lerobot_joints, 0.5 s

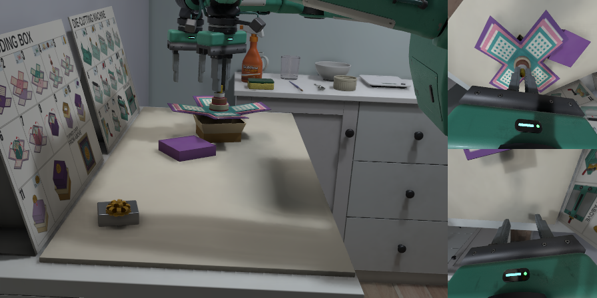R joints 90 51 -90 85 -91 89 -77, 662 -360 947, 2 0 -100, 93 36 2, 55. L joints 102 -4 -102 78 104 -80 41, 551 -153 970, 0 0 -100, 63 78 0, 11. Torso joints 596. Camera 398 1105 1213, 10 -95 -30, -99 -12 4
{"right_j1.pos": 90.2, "right_j2.pos": 51.2, "right_j3.pos": -90.0, "right_j4.pos": 85.4, "right_j5.pos": -90.5, "right_j6.pos": 89.2, "right_j7.pos": -76.7, "right_grip.pos": 50, "left_j1.pos": 102.5, "left_j2.pos": -3.6, "left_j3.pos": -101.9, "left_j4.pos": 78.5, "left_j5.pos": 104.5, "left_j6.pos": -80.0, "left_j7.pos": 40.7, "left_grip.pos": 10, "t1.pos": 596.2}

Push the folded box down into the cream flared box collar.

{"right_j1.pos": 90.2, "right_j2.pos": 51.2, "right_j3.pos": -90.0, "right_j4.pos": 85.2, "right_j5.pos": -90.5, "right_j6.pos": 89.2, "right_j7.pos": -76.8, "right_grip.pos": 50, "left_j1.pos": 99.5, "left_j2.pos": -3.9, "left_j3.pos": -103.5, "left_j4.pos": 78.4, "left_j5.pos": 102.0, "left_j6.pos": -78.0, "left_j7.pos": 40.6, "left_grip.pos": 2, "t1.pos": 596.1}
